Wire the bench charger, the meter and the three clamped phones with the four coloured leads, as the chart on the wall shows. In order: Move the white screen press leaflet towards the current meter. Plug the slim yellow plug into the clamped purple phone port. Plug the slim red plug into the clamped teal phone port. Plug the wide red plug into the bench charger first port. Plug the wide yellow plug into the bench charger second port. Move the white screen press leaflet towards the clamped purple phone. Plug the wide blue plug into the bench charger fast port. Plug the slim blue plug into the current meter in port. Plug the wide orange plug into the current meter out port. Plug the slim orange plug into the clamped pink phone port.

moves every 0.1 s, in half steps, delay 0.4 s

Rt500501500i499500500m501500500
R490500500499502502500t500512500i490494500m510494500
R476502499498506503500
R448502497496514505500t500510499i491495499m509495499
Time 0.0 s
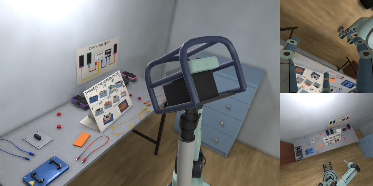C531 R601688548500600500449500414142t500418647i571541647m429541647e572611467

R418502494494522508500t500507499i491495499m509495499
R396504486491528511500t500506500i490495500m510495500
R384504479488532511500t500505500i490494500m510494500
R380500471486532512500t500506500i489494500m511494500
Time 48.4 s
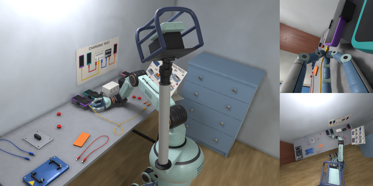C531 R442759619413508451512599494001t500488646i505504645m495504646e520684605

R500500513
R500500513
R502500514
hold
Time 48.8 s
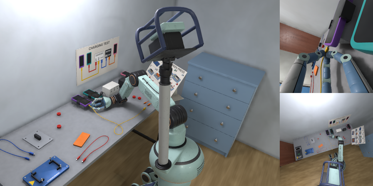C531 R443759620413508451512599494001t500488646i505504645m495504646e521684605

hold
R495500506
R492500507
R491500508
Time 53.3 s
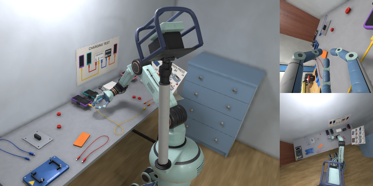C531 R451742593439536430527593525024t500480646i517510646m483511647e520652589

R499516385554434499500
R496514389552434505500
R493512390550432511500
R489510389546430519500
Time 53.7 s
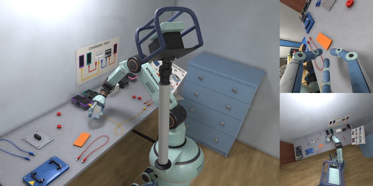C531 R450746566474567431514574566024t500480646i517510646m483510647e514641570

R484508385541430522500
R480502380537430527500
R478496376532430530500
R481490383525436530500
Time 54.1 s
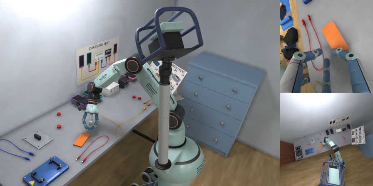C531 R450750542499590456470542586024t500480646i517510646m483510647e511634550

R483492392519444528500
R490514423511462521500
R494540452506476512500
R497548478
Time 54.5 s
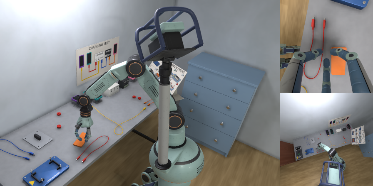C531 R445750516496598481423509563024t500480646i517510646m483510647e512630533

R499538494500498503500
R502520501
R502506501
hold
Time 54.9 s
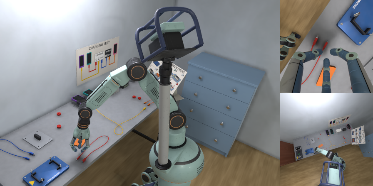C531 R443754502488598487409494542024t500480646i517510646m483510647e510631526

hold
R499510502
R498520503500502500500
R496524502
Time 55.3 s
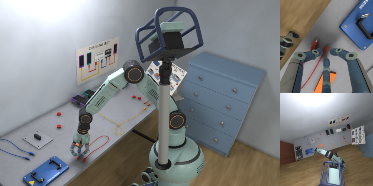C531 R442759501487598487409493541024t500480646i517510646m483510647e508634526

R497520500500502500500
R500512500
hold
hold
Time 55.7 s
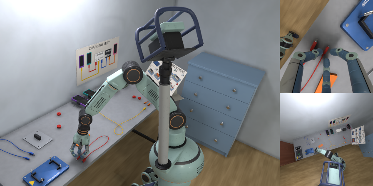C531 R442762501487598487409493541024t500480646i517510646m483510647e506636525

hold
R500502500
R500504500
R500506500
R500506500
R500506500
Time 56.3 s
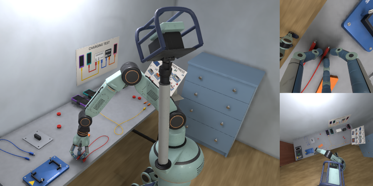C531 R442764501487598487410493542024t500480646i517510646m483510647e505637525

R500500500
hold
hold
hold
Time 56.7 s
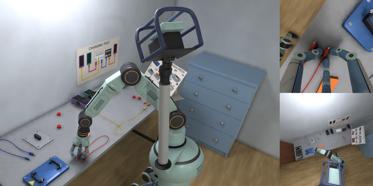C531 R442765501487598487410493542024t500480646i517510646m483510647e505637525

hold
Rm500499500
R501500498t500504500i496498500m504497500
hold
R500500500499500502500t500504500i496498500m505497500
Rt500504500i496497500m505497500
R500500500t500504500i496498500m505497500
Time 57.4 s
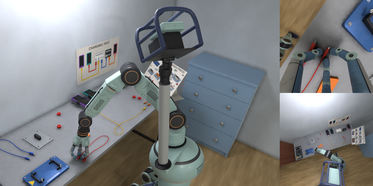C531 R442765501487598487410493542024t500480646i517510646m483510647e505637525

Rt500504500i496497500m505497499
R498502499t500501500i499499500m502499499
Rt500503498i495497497m505497497
Rt500506496i492494494m509494494
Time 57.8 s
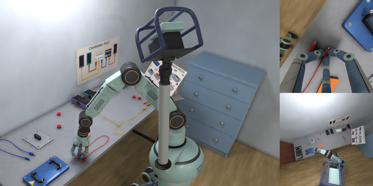C531 R442765501486598487410493542011t500486646i512507647m489506647e505637525

R501500498t500507496i492494494
Rt500508497i494495497
R500498500t500506498i495496498
R500494500t500505498i497497498m505496497
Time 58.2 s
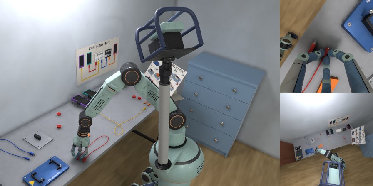C531 R442765501486598487410493542006t500487646i508506645m492506646e505637525

R500490500
R500488500
R500486500
R500484500
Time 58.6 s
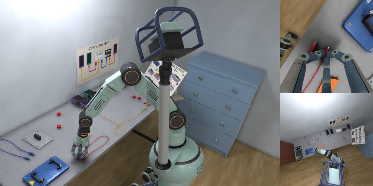C531 R442765501486598487410493542005t500487646i507505645m493506646e505637525

R500486500
R500490500
hold
hold
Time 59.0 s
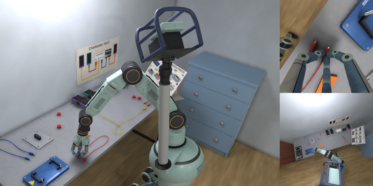C531 R442761501486598487410493542005t500487646i508505645m493506646e507635525

hold
R499484502t500506497i495496497m507495496
R499466504498502499500t500511495i490493494m512492493
R505446519498508496500t500513493i487491491m515490490
R513436541498514493500
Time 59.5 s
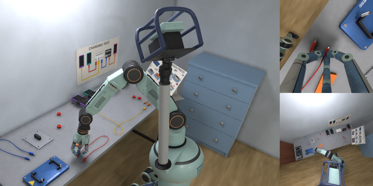C531 R442760501486598487410493542005t500487646i508505645m493506646e507634526

R524456570496524489500t500514493i487491491m515489489
R532480592491534485500t500515491i485490489m517488487
R539492599490538484500t500517490i483489487m519487485
R545492597490540484500t500516491i484490489m517488487
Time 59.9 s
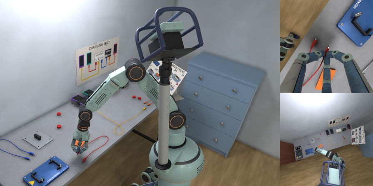C531 R443751504487598487411495546003t500487646i506505644m494506645e513629529

R551490594488542486500t500513493i487491491m514489489
R554486593487544484500t500515492i485490489m516487487
R559484590486546486500t500513493i487491491m514489489
R563482588483550486500t500515492i485490490m516487488
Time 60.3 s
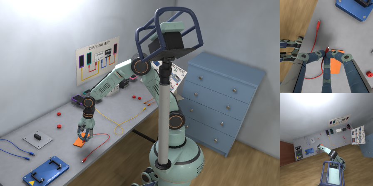C531 R450746524493598482426507567003t500488646i506505644m494506645e519625539

R563482585479554488500t500513493i487491491m514489489
R561486587474558487500t500515492i485490489m516487487
R547494588464564487500t500517490i483489487m519486485
R532504592457568489500t500518490i482488486m519486484
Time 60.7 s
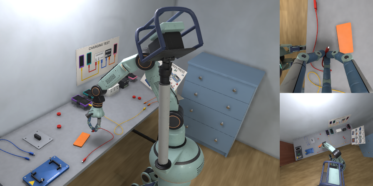C531 R463743543495596473454522586003t500488646i506505644m494505645e528621548

R514512598454568494500
R502518604450564501500i483488487
R493518612450562509500
R488518618449562516500
